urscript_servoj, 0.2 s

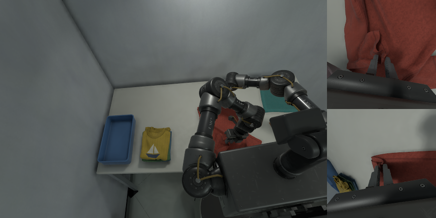R joints 83 2 -107 63 -44 15 -22, 597 72 31, 1 50 -86, -2 -86 -50, 11. L joints 98 -20 -119 108 -70 6 35, 329 -2 38, 1 26 -97, -2 -97 -26, 20. Torso joints 702. Base. Camera -58 301 1074, 56 4 -83, -14 -98 -14
servoj([1.4546, 0.0331, -1.8755, 1.1016, -0.7601, 0.2540, -0.3882]) # right
rq_move(230) # right
servoj([1.7127, -0.3570, -2.0779, 1.8908, -1.2184, 0.1091, 0.6041]) # left
rq_move(208) # left
set_torso([0.702])
set_base([0.000, 0.000, 0.0000])

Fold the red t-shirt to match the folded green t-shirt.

servoj([1.4712, 0.0582, -1.8744, 1.1342, -0.7808, 0.2538, -0.3823]) # right
rq_move(200) # right
servoj([1.7180, -0.3320, -2.0542, 1.9150, -1.1963, 0.0777, 0.6083]) # left
rq_move(200) # left
set_base([0.000, 0.000, -0.0001])
